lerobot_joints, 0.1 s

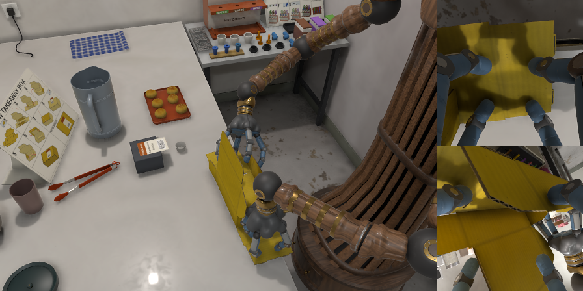R joints 82 48 -110 112 81 -45 -65, 600 -109 831, 31 77 -56, -11 61 79, 123, tips 0 -74 179, 74 0 180, 0 68 179, -80 0 180. L joints 51 61 -101 102 62 -89 7, 612 210 773, -5 2 -100, -68 74 5, 71, tips 0 45 179, 45 0 179, 1 -45 179, -45 0 179. Torso joints 347. Base. Camera 919 798 1836, -18 -70 -69, -97 25 0
{"right_j1.pos": 81.8, "right_j2.pos": 47.6, "right_j3.pos": -109.8, "right_j4.pos": 111.8, "right_j5.pos": 80.9, "right_j6.pos": -45.3, "right_j7.pos": -65.3, "right_grip.pos": 63, "right_thumb_x.pos": 0.0, "right_thumb_y.pos": -73.9, "right_thumb_z.pos": 179.1, "right_index_x.pos": 73.9, "right_index_y.pos": 0.0, "right_index_z.pos": 180.1, "right_middle_x.pos": 0.0, "right_middle_y.pos": 68.4, "right_middle_z.pos": 179.4, "right_ring_x.pos": -80.3, "right_ring_y.pos": -0.3, "right_ring_z.pos": 180.2, "left_j1.pos": 51.1, "left_j2.pos": 61.5, "left_j3.pos": -100.7, "left_j4.pos": 101.7, "left_j5.pos": 61.6, "left_j6.pos": -88.9, "left_j7.pos": 6.8, "left_grip.pos": 36, "left_thumb_x.pos": 0.0, "left_thumb_y.pos": 45.0, "left_thumb_z.pos": 179.2, "left_index_x.pos": 45.2, "left_index_y.pos": 0.5, "left_index_z.pos": 178.8, "left_middle_x.pos": 1.1, "left_middle_y.pos": -45.2, "left_middle_z.pos": 179.0, "left_ring_x.pos": -45.2, "left_ring_y.pos": -0.2, "left_ring_z.pos": 179.3, "t1.pos": 346.6, "forward.pos": 0.0, "left.pos": 0.0, "turn_left.pos": 0.0}

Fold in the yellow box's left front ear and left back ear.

{"right_j1.pos": 81.4, "right_j2.pos": 47.7, "right_j3.pos": -109.6, "right_j4.pos": 111.6, "right_j5.pos": 81.3, "right_j6.pos": -45.5, "right_j7.pos": -65.4, "right_grip.pos": 79, "right_thumb_x.pos": 0.0, "right_thumb_y.pos": -87.6, "right_thumb_z.pos": 179.2, "right_index_x.pos": 91.2, "right_index_y.pos": -0.1, "right_index_z.pos": 178.5, "right_middle_x.pos": 0.0, "right_middle_y.pos": 87.1, "right_middle_z.pos": 178.7, "right_ring_x.pos": -88.8, "right_ring_y.pos": 0.6, "right_ring_z.pos": 178.6, "left_j1.pos": 49.9, "left_j2.pos": 61.3, "left_j3.pos": -101.1, "left_j4.pos": 100.0, "left_j5.pos": 62.3, "left_j6.pos": -89.5, "left_j7.pos": 6.4, "left_grip.pos": 43, "left_thumb_x.pos": 0.0, "left_thumb_y.pos": 44.9, "left_thumb_z.pos": 179.3, "left_index_x.pos": 45.5, "left_index_y.pos": 0.0, "left_index_z.pos": 178.9, "left_middle_x.pos": 6.4, "left_middle_y.pos": -57.4, "left_middle_z.pos": 183.2, "left_ring_x.pos": -45.1, "left_ring_y.pos": 0.2, "left_ring_z.pos": 179.4, "t1.pos": 345.9, "forward.pos": -0.1, "left.pos": 0.0, "turn_left.pos": 0.0}
